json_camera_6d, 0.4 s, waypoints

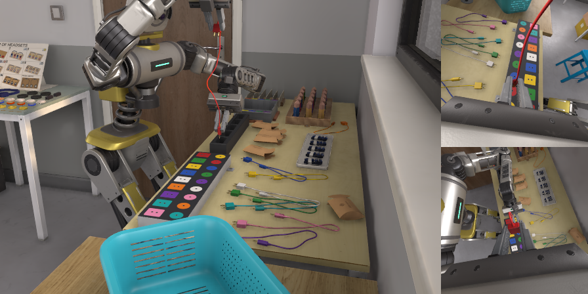R -11 -344 1215, 17 61 78, 95 10 -29, 22. L -2 -62 1392, -19 88 -43, -96 -8 25, 11. Base. Camera 1320, 0 -94 -34
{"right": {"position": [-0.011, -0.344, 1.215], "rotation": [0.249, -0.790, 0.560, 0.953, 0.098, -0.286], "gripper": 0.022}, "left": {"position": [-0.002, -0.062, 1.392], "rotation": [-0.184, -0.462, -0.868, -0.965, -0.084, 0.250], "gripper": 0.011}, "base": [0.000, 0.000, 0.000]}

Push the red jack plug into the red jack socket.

{"right": {"position": [-0.059, -0.271, 1.258], "rotation": [0.260, -0.696, 0.670, 0.957, 0.096, -0.272], "gripper": 0.000}, "left": {"position": [-0.012, -0.014, 1.416], "rotation": [-0.183, -0.463, -0.868, -0.964, -0.087, 0.249], "gripper": 0.000}, "base": [0.000, 0.000, 0.000]}
